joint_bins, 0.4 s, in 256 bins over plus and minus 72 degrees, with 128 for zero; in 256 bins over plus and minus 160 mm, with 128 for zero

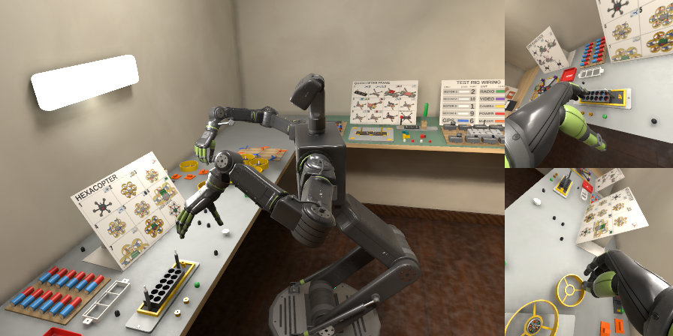R joints 92 59 -76 98 105 -70 -20, 495 -220 972, 1 0 -100, 52 85 1, 5, tips 15 40 125, 21 67 126, 4 54 126, -12 60 122, -28 60 109. L joints 103 86 -76 122 -105 91 -126, 402 399 1008, 0 -1 -100, -94 -35 1, 96, tips 15 12 123, 21 -106 124, 4 -106 125, -13 -107 122, -28 -104 102. Torso joints 318. Base. Camera 136 1319 1590, 10 -91 -39, -99 -7 -8

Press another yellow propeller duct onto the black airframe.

129 129 125 133 115 133 151 255 128 90 125 128 165 124 128 165 126 128 166 126 127 159 122 128 128 128 128 128 128 128 255 128 128 128 128 128 128 128 128 128 128 128 128 128 128 128 128 128 128 128
